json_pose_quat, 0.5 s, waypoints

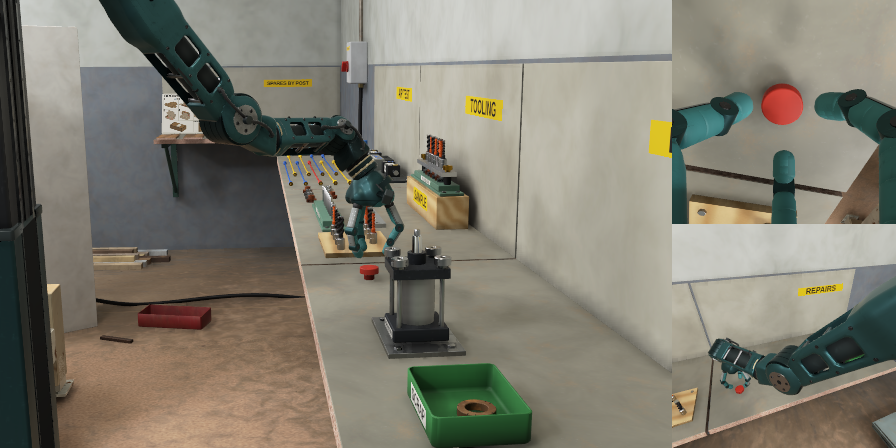R 548 241 68, 0 -1 -100, -94 34 0, 53, tips 0 -35 152, 30 17 152, -30 17 152. Base. Camera 192 -1298 433, 18 96 -20, 98 -18 -1
{"arm": {"position": [0.548, 0.241, 0.068], "rotation": [0.003, 0.574, -0.819, 0.001], "gripper": 0.053, "thumb": [0.000, -0.035, 0.152], "index": [0.030, 0.017, 0.152], "middle": [-0.030, 0.017, 0.152]}, "base": [0.000, 0.000, 0.000]}

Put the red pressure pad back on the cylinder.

{"arm": {"position": [0.549, 0.246, 0.024], "rotation": [0.003, 0.612, -0.791, 0.001], "index": [0.031, 0.018, 0.152], "middle": [-0.031, 0.017, 0.152]}}
